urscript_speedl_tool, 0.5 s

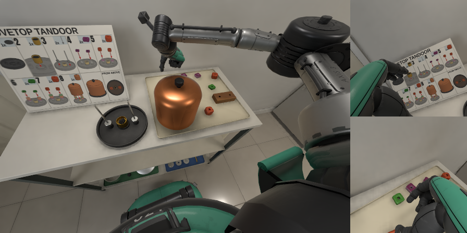R -18 313 507, -26 94 23, 69 1 73, 29, tips 15 16 124, 15 77 126, 6 43 74, -10 40 66, -22 39 59. L -366 79 131, 12 91 40, 32 35 -88, 96, tips 15 12 123, 21 -106 124, 4 -106 125, -13 -107 122, -28 -104 102. Base. Camera 443, 5 82 58, 100 -6 0

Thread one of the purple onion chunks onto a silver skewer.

speedl(in_tool([-0.084, 0.228, 0.016, -0.12, 0.01, 0.29]), a=5) # right
rq_move(178) # right
set_thumb([0.000, 0.000, 0.000]) # right
set_index([0.000, 0.000, 0.000]) # right
set_middle([0.000, 0.000, 0.000]) # right
set_ring([0.000, 0.000, 0.000]) # right
set_little([0.000, 0.000, 0.000]) # right
speedl(in_tool([0.000, 0.000, 0.000, 0.00, 0.00, 0.00]), a=5) # left
rq_move(0) # left
set_thumb([0.000, 0.000, 0.000]) # left
set_index([0.000, 0.000, 0.000]) # left
set_middle([0.000, 0.000, 0.000]) # left
set_ring([0.000, 0.000, 0.000]) # left
set_little([0.000, 0.000, 0.000]) # left
set_base([0.000, 0.000, 0.000])
